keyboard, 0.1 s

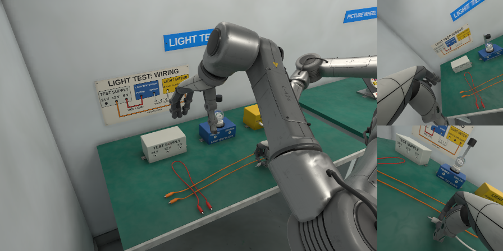R 303 755 885, -12 99 -7, -48 0 88, 0, tips 18 42 122, 19 62 123, 7 47 69, -11 45 62. L 12 324 563, 0 100 0, 68 0 -73, 104, tips 9 10 133, 25 -112 135, 7 -113 135, -11 -113 131. Base. Camera 777, -2 52 85, 100 4 0

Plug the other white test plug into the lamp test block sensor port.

R> a2 r5 w5 k1 e4 l1
